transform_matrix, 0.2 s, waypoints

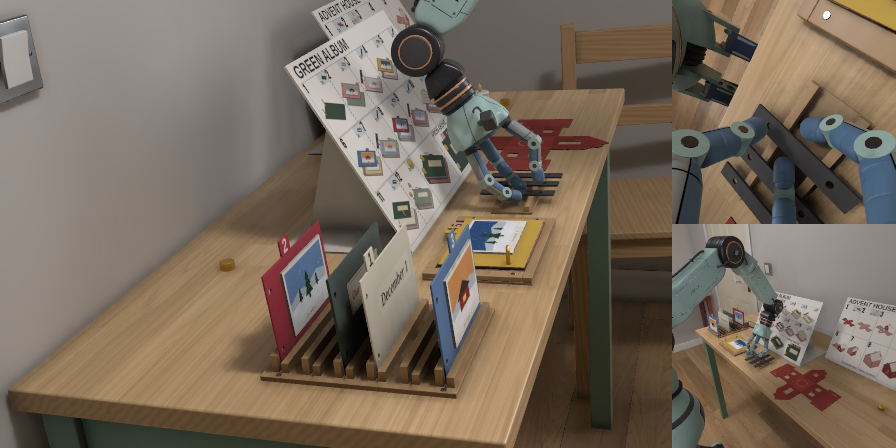R 364 130 30, -57 -1 -82, 82 1 -57, 31, tips 0 -24 147, 20 11 147, -21 12 146. Base. Camera 107 1459 503, 36 -86 -35, -93 -35 -11
matrix: -0.009 0.824 -0.566 0.364 1.000 0.008 -0.005 0.130 0.000 -0.566 -0.824 0.030; gripper: 0.031; thumb: 0.000 -0.024 0.147; index: 0.020 0.011 0.147; middle: -0.021 0.012 0.146
base: 0.000 0.000 0.000

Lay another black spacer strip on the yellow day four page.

matrix: -0.009 0.825 -0.565 0.364 1.000 0.008 -0.005 0.137 0.000 -0.565 -0.825 0.029; index: 0.020 0.012 0.147
